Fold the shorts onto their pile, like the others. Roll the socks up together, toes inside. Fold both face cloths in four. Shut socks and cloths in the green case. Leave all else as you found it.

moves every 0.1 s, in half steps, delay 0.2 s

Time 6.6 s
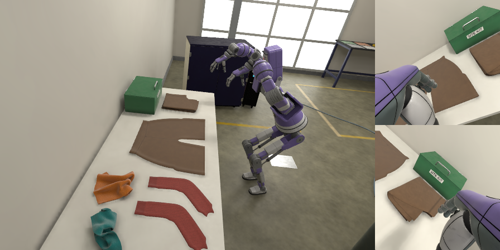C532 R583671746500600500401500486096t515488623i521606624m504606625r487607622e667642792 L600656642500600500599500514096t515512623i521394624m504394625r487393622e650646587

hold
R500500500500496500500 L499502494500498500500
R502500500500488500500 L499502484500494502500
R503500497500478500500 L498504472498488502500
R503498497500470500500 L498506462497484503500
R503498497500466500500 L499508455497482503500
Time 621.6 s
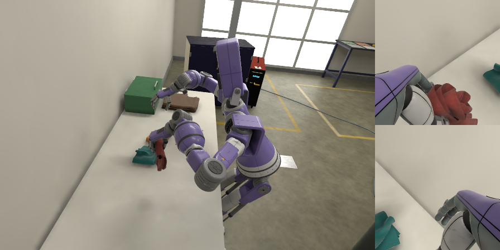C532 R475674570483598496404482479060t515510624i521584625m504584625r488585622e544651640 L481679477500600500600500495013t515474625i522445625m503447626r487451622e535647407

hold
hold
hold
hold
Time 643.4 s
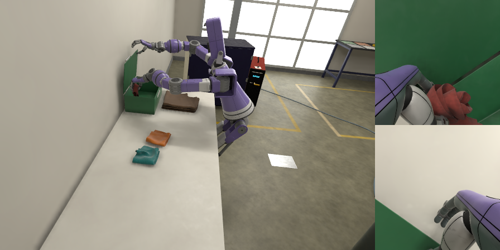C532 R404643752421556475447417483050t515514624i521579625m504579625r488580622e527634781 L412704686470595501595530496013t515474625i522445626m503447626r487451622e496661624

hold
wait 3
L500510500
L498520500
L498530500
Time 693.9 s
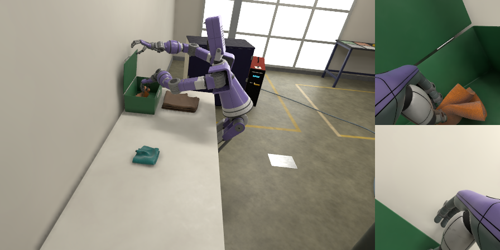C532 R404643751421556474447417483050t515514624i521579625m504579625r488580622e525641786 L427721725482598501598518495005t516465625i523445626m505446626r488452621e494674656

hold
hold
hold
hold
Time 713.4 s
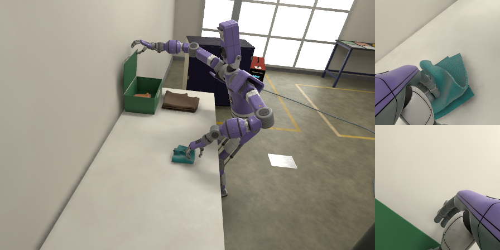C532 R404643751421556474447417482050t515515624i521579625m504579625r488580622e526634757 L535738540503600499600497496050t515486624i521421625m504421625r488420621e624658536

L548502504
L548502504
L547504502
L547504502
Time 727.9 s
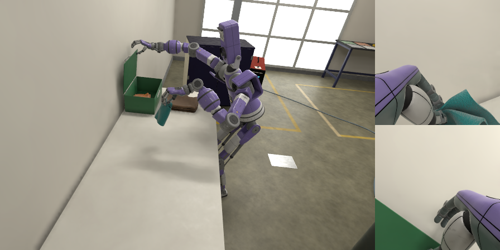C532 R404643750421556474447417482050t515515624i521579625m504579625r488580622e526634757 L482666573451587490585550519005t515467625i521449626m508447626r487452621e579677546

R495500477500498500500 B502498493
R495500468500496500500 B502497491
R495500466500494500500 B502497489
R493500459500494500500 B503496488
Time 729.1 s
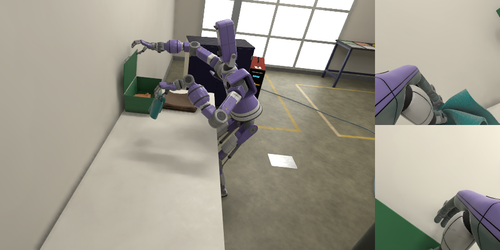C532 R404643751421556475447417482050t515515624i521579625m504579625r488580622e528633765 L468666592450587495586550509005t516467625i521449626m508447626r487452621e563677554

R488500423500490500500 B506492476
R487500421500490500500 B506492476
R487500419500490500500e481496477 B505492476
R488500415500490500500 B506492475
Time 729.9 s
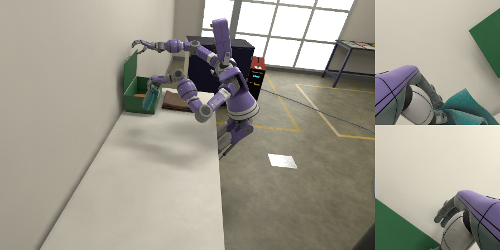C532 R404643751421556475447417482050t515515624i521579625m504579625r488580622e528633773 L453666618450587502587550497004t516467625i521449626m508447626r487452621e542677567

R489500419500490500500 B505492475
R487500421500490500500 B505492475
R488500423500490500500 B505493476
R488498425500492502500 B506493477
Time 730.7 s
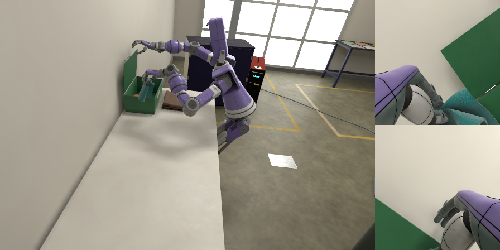C532 R405643752421556475446417483050t515515624i521579625m504579625r488580622e528637781 L442666645451587509585550485004t517467625i521449626m508448626r487452621e523677583

R492500444500492500500 B504494483
R491500449500494500500 B504495484
R490500453500494500500 B504495485
R493500459 B503496487
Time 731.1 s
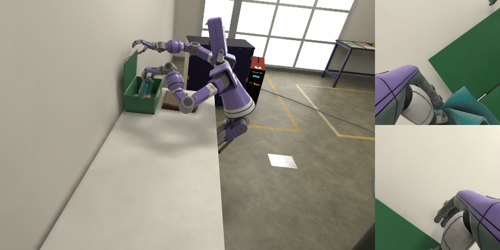C532 R405643753421556475447417483050t515515624i521579625m504579625r488580622e528638783 L439666657451587511584550481004t517467625i521449626m508448626r487452621e516677590

R494498462500496500500 B502496489
R496500470500496500500 B502497491
R497498476 B502498492
R496500480500498500500 B502498494
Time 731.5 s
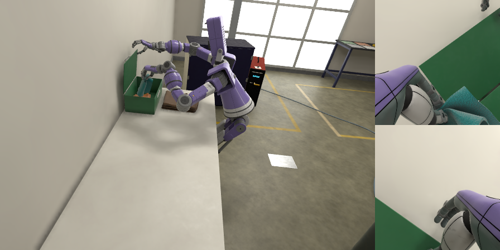C532 R405643753421556476446417483050t515515624i521579625m504579625r488580622e528639785 L437666664452587513584550478004t517467625i521448626m508448626r487452621e511677595

R497502486500498500500 B501499496
R498498492
hold
hold
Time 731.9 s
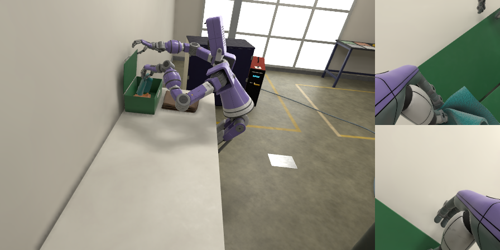C532 R405643753421556476446417483050t515515624i521579625m504579625r488580622e528640785 L436666667452587514583550476004t517467625i521448626m508448626r487452621e509677598

hold
hold
R500500500
hold
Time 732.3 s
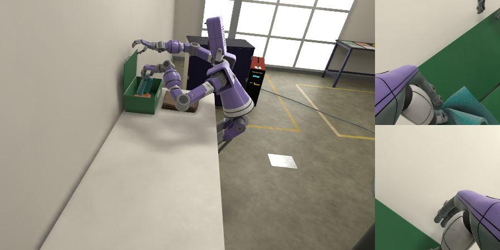C532 R405643753421556476447417483050t515515624i521579625m504579625r488580622e528640785 L436666667452587514583550476004t517467625i521448626m508448626r487452621e509677598

hold
hold
hold
hold
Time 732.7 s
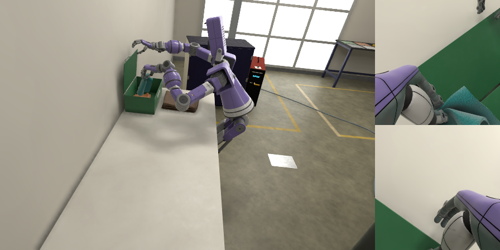C532 R405643753421556476447417483050t515515624i521579625m504579625r488580622e528640785 L436666667452587514583550476004t517467625i521448626m508448626r487452621e509677598

hold
hold
hold
L495502515500498500500
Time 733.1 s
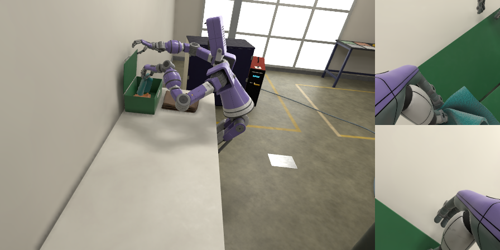C532 R405643753421556476446417483050t515515624i521579625m504579625r488580622e528640785 L436666667452587514583550476004t517467625i521448626m508448626r487452621e509677598

L491504533500496500500
L484506550500494500500
L478508562500494500500
L477512566500494500500
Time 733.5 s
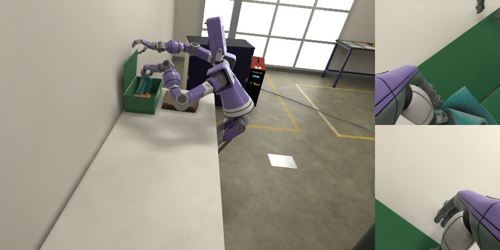C532 R405643753421556476446417483050t515515624i521579625m504579625r488580622e528640785 L435666671452587513584550478004t517467625i521448626m508448626r487452621e507677601

L477516566500492500500
L479516564498492500500
L477518566498492502500
L477518564500492502500
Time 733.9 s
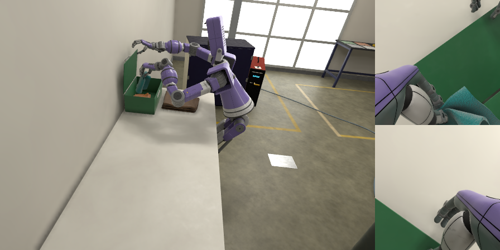C532 R405643753421556476446417483050t515515624i521579625m504579625r488580622e528640785 L430670687452587510585549483004t517467625i521449626m508448626r487452621e500679618

L478522562500492500500
L478524562500492500500e488496560
L476524562500492502500
L476526562500494502500
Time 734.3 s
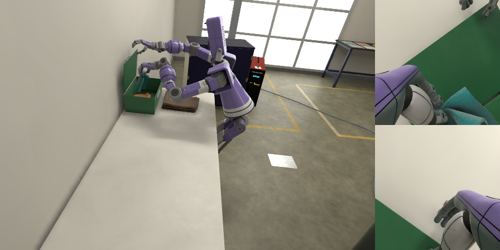C532 R405643753421556476446417483050t515515624i521579625m504579625r488580622e528640785 L425673698451587507586549487004t517467625i521449626m508448626r487452621e497680628

L478530562500494500500
L480532558500492500500
L479534554500492502500
L480542551500494502500
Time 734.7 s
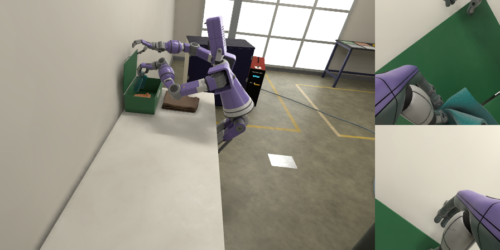C532 R405643753421556476446417483050t515515624i521579625m504579625r488580622e528640785 L420679711451587505586549491004t516467625i521449626m508448626r487452621e496679641

L481550547500494500500
L484556538
L486558532
L489558523e508510521
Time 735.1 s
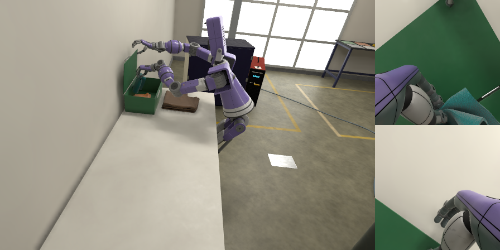C532 R405643753421556476446417483050t515515624i521579625m504579625r488580622e528640785 L416688721450587502587550495004t516467625i521449626m508448626r487452621e497680654

L491550516e507508515
L494538509e506508511
L497528507e506508507
L500516502
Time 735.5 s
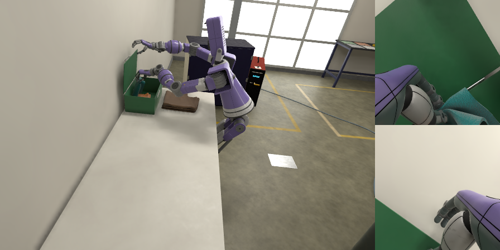C532 R405643753421556476446417483050t515515624i521579625m504579625r488580622e528640785 L414700725450587502587550496004t516467625i521449626m508448626r487452621e499682659

hold
hold
hold
hold
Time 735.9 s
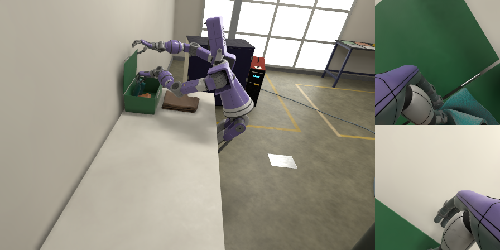C532 R405643753421556476446417483050t515515624i521579625m504579625r488580622e528640785 L414703726450587502587550496004t516467625i521449626m508448626r487452621e500683660

hold
hold
hold
hold
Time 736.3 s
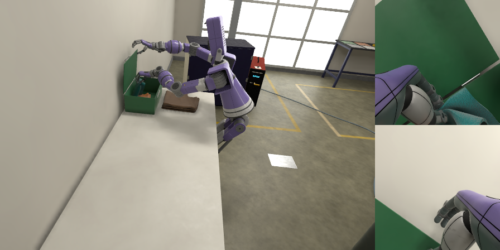C532 R405643753421556476446417483050t515515624i521579625m504579625r488580622e528640785 L414702726450587502587550496004t516467625i521449626m508448626r487452621e500683660

L492500502501500504500
L484500501502500508500
L482500502501500514500
L484502501501500516500
L492512500501500512500
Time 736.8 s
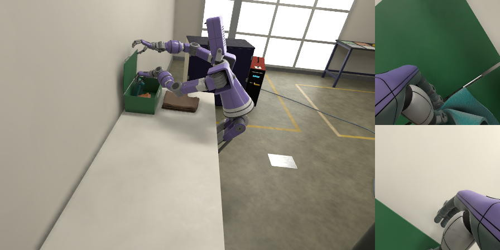C532 R405643753421556476446417483050t515515624i521579625m504579625r488580622e528640785 L411702726446584503584554496004t516467625i521449626m508447626r487452621e500683661

L500520500501500504500i497524488
L510526500501500494500
L516526501499500486500
L522520499498500482500
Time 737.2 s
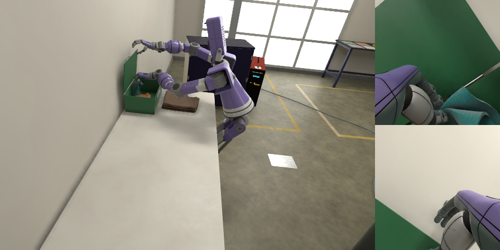C532 R405643753421556476446417483050t515515624i521579625m504579625r488580622e528640785 L410705726442581503581558496004t516467625i522448626m509447626r487452621e501684661

L526516499498500480500
L528514498500500480500
L528512498500500480500
L528514498497500478500
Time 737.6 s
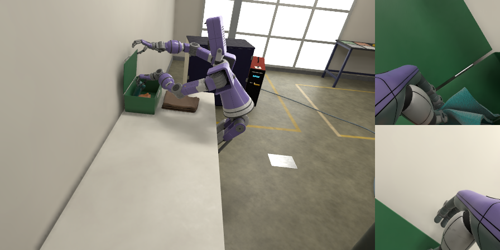C532 R405643753421556476447417483050t515515624i521579625m504579625r488580622e528640785 L415710726453588502588547496004t516467625i522449626m508447626r487452621e501686660

L526516499497500478500
L524516499499500478500t504459480e498494502
L522516499499500478500e497492503
L518514498498500482500
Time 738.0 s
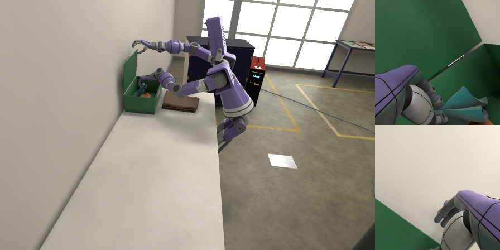C532 R405643753421556476447417483050t515515624i521579625m504579625r488580622e528640785 L422713726467594502594533495004t516468625i522449626m508448626r487452621e502686660

L518516500498500482500
L514510499499500486500
L508506500500500490500
hold
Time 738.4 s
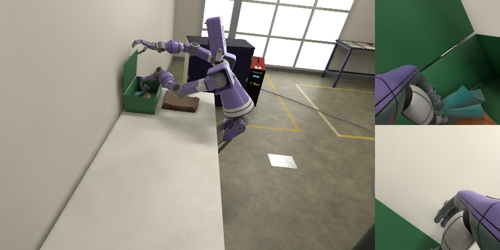C532 R405643753421556476446417483050t515515624i521579625m504579625r488580622e528640785 L426716725480598501598520495004t516468625i522450626m508448626r487452621e501686661

hold
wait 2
L506504499499500496500
L510510498500500490500
L514516499499500486500
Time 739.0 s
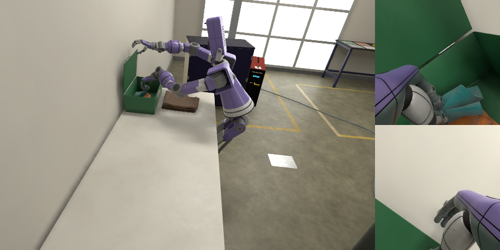C532 R405643753421556476447417483050t515515624i521579625m504579625r488580622e528640785 L427717725483598501598517495004t516468625i521450626m508448625r487452621e501685661

L516520499498500482500
L518524500500500482500
L516524501500500482500e497492503
L516524501498500482500i497522489e493484504
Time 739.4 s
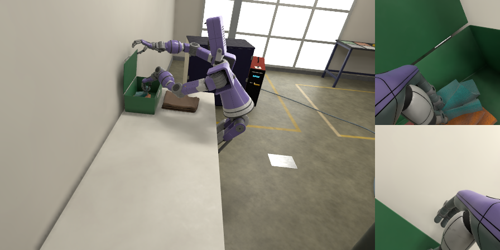C532 R405643753421556476446417483050t515515624i521579625m504579625r488580622e528640785 L430720725492600500600508495004t516468625i521450626m508448625r487452621e502685662

L516524497498500482500e495486503
L516526499498500482500e497490503
L514528499499500484500e495490503
L512524499499500486500e495488503
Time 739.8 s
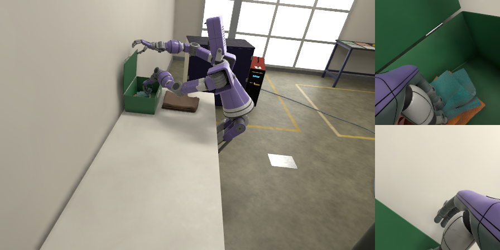C532 R405643753421556476447417483050t515515624i521579625m504579625r488580622e528640785 L434725725504600500600496495004t516468625i521450625m508448625r487452621e501683663

L510518500499500488500m497512494e498488502
L508516500500500490500e498492502
L506512499501500494500e498494500
L502506500501500496500e498496500
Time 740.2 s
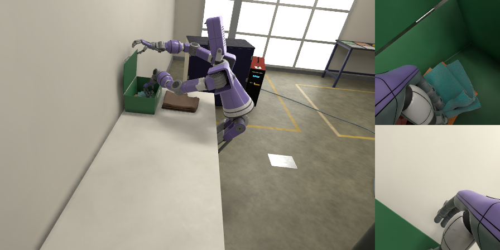C532 R405643753421556476447417483050t515515624i521579625m504579625r488580622e528640785 L437730725514599499599486495004t516469626i521451625m508449625r487452621e500681664

hold
hold
hold
Lt504458480
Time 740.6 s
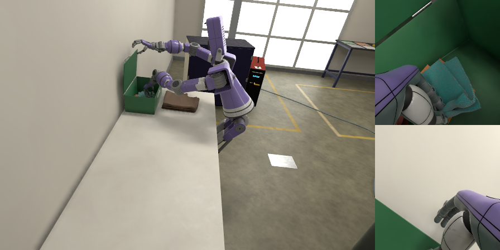C532 R405643753421556476446417483050t515515624i521579625m504579625r488580622e528640785 L438732725518598499598482495004t516469626i521451625m509449625r487453621e500680664

Lt503464484i498515492m496508496r500496501
L500500500t500486495i500492501m496492500r500488502
L500498500t500511499i500474501m497474501r499471502
L500496500t500520499i500471500m499471500r499471500
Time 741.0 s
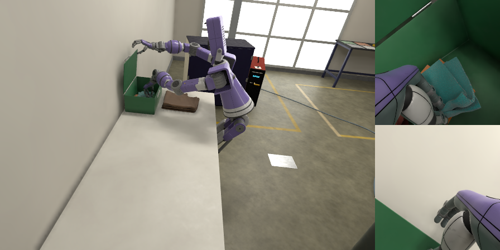C532 R405643753421556476447417483050t515515624i521579625m504579625r488580622e528640785 L438731725517598499598483495005t515469626i521450625m506448625r487450622e500680664

L500494500t500526499i499475498m500476499r501481498
L500494500t500514499i499482497m500485498r502488498
Lt500504500i499488498m500491499r501494499
L500496500t500499501r500498500
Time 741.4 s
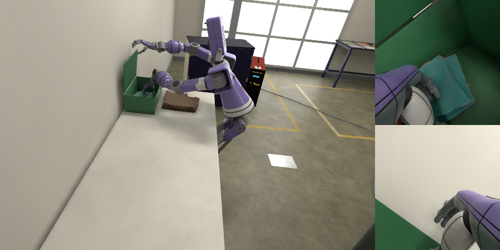C532 R405643753421556476447417483050t515515624i521579625m504579625r488580622e528640785 L438730725518598499598482495055t515488624i521419625m504418625r487420622e500680664

Li500498500m500499501
L498496500t500499500i500501500m500501501r500501500
L498498500500500498500i501505501m500504501r500501500
Li501506502m500505501
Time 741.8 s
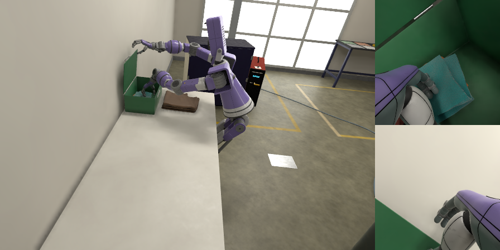C532 R405643753421556476447417483050t515515624i521579625m504579625r488580622e528640785 L438730725518598499598482495063t515489625i520411624m504412624r488417621e500680663

Li501505501
hold
Lm500501500e495490497
hold
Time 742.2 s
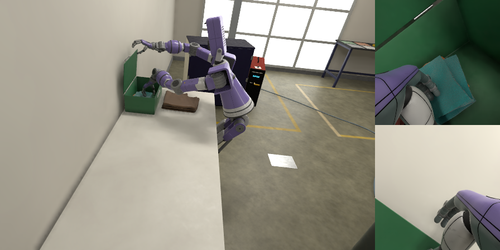C532 R405643753421556476446417483050t515515624i521579625m504579625r488580622e528640785 L438729725518598499598482495057t515489624i521417625m504417626r488418621e499679664

L500498498
L502498500
hold
L498496500500500498500
